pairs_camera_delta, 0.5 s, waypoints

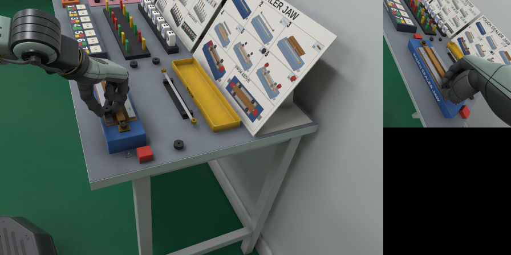R -205 -48 747, -6 74 68, 61 -51 61, 15, tips 19 40 148, 31 73 150, 8 75 150, -14 52 67. Base. Camera 1361, 7 -73 -68

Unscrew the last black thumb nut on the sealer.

position x=+2 y=+1 z=+0 rotation rx=+2.9 ry=-33.6 rz=-30.4 grip=-14 thumb thumb_x=-1 thumb_y=+10 thumb_z=-3 index index_x=-1 index_y=-5 index_z=-1 middle middle_x=+0 middle_y=-5 middle_z=-2 ring ring_x=+0 ring_y=+0 ring_z=+0 | base forward=+0 left=+0 turn_left=+0.0
